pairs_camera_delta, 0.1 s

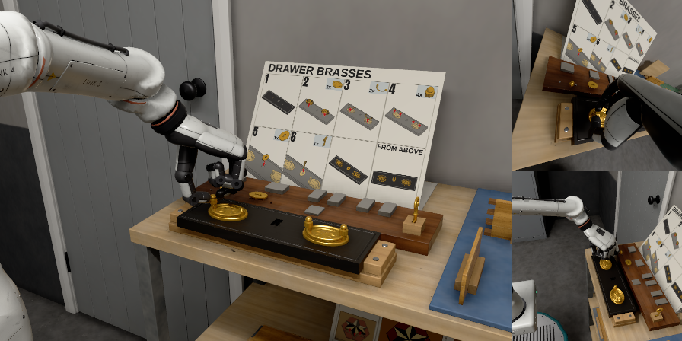R -78 61 971, 4 93 37, 87 -21 45, 3, tips 24 49 155, 26 83 157, 9 63 94, -14 59 85, -31 58 76. Base. Camera 471, -3 -93 -37

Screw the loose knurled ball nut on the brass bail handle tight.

position x=+0 y=+0 z=+0 grip=-2 thumb thumb_x=-10 thumb_y=+2 thumb_z=+0 index index_x=+9 index_y=-2 index_z=+0 middle middle_x=+0 middle_y=+0 middle_z=+2 ring ring_x=+0 ring_y=+0 ring_z=+3 little little_x=+1 little_y=+0 little_z=+3 | base forward=+0 left=+0 turn_left=+0.0
